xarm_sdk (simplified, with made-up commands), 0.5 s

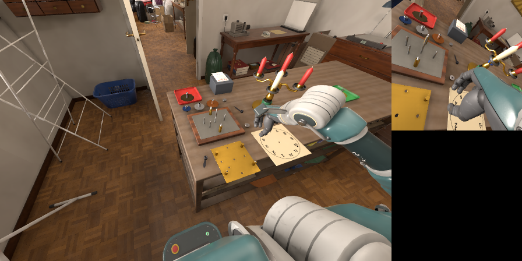R 344 -371 975, 1 0 -100, 93 -38 1, 29, tips 15 24 125, 24 68 125, 6 69 125, -10 40 66, -21 39 60. Base. Head -20 50. Camera 123 -31 1355, 60 -22 -77, -34 -94 0
arm.set_servo_cartesian([343.6, -371.2, 975.4, 179.6, 0.0, 67.9])
arm.set_gripper_position(258)
arm.move_thumb(15.0, 24.4, 124.5)
arm.move_index(23.6, 68.3, 125.0)
arm.move_middle(6.2, 68.9, 124.9)
arm.move_ring(-9.9, 40.4, 66.0)
arm.move_little(-20.9, 39.0, 59.7)
base.move(0.0, 0.0, 0.0)
head.move(-19.9, 50.1)

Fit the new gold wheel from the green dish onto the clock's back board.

arm.set_servo_cartesian([344.0, -371.0, 975.5, 179.6, 0.0, 67.9])
arm.set_gripper_position(257)
arm.move_thumb(15.3, 24.3, 123.8)
arm.move_index(23.6, 68.8, 124.9)
arm.move_middle(6.2, 69.0, 124.8)
arm.move_ring(-10.3, 40.6, 65.7)
arm.move_little(-21.0, 38.7, 59.1)
base.move(0.0, -13.1, 0.0)
